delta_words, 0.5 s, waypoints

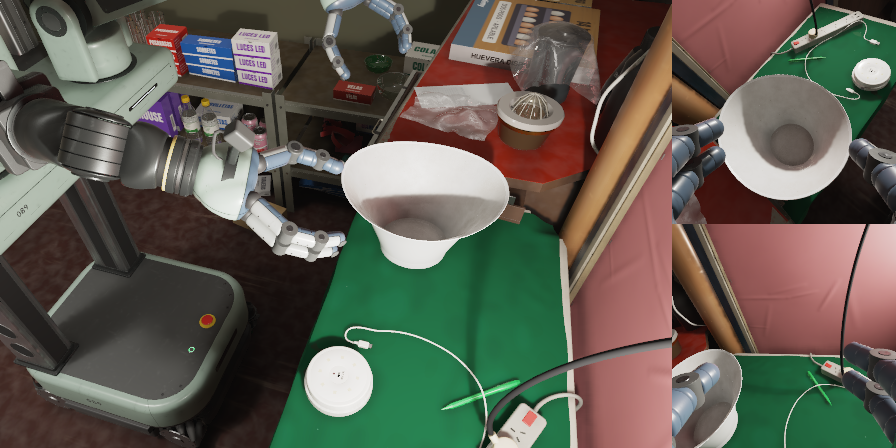R -8 374 393, 94 35 2, -3 16 -99, 92, tips 0 -58 146, 12 52 147, -12 52 147. L 63 375 745, 42 72 -55, -90 26 -36, 93, tips 0 58 146, 12 -52 147, -12 -52 147. Camera 769, 0 72 69, 100 0 0

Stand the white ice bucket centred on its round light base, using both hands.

R right 18 down 59 away 47 tipaway 9 cw 1 tipleft 8 close 34t500515500i500480500m500480500 L right 32 down 58 away 52 tipnear 12 ccw 16 tipleft 12 close 34t500485500i500521500m500521500
